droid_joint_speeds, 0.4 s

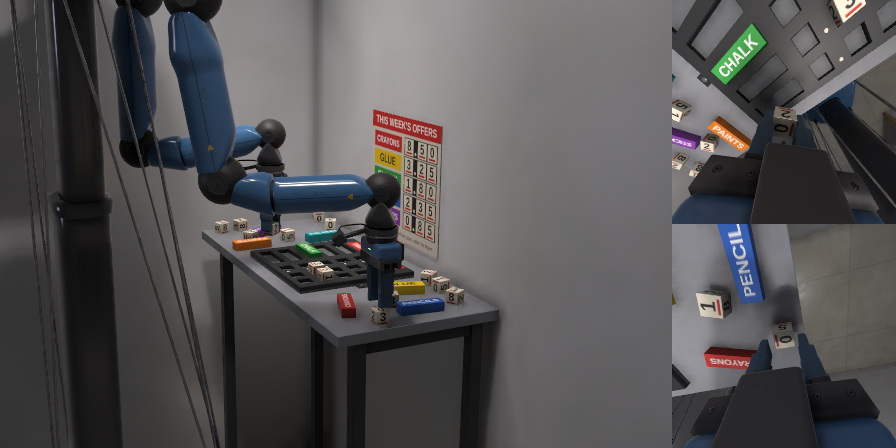R joints 30 2 92 0 -94 -27, 399 -398 54, 0 0 -100, -5 -100 0, 39. L joints -28 -8 111 0 -104 -22, 347 77 103, 0 1 -100, -77 -64 0, 29. Torso joints 841. Base. Camera -440 -1949 663, 42 87 -25, 90 -43 1

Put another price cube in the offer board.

[0.00, 0.00, -0.01, 0.00, 0.01, 0.00, 0.58, -0.38, 0.23, -0.37, 0.01, 0.16, -0.98, 0.74, 0.000, 0.000, 0.000, 0.000]
